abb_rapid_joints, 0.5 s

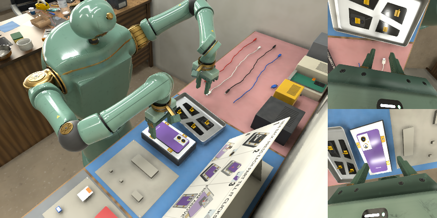R joints 112 14 -75 89 -136 133 27, 539 -27 125, 1 1 -100, 0 -100 -1, 80. L joints 150 51 -128 110 142 -94 159, 513 270 108, 0 -1 -100, -99 15 0, 40. Torso joints 155. Base. Camera 901 -401 790, -46 50 -73, 74 67 -1
T_ROB_R: MoveAbsJ [111.8,14.0,-75.3,88.9,-136.2,132.9,26.7], vmax, fine, tool0;
T_ROB_R: g_MoveTo 80.2;
T_ROB_L: MoveAbsJ [150.3,50.5,-127.7,110.2,141.7,-94.3,158.6], vmax, fine, tool0;
T_ROB_L: g_MoveTo 40.2;
Set_torso [154.6];
Set_base [0.0,0.0,0.0];

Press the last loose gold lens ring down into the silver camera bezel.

T_ROB_R: MoveAbsJ [113.9,21.5,-73.8,98.1,-133.3,136.2,27.2], vmax, fine, tool0;
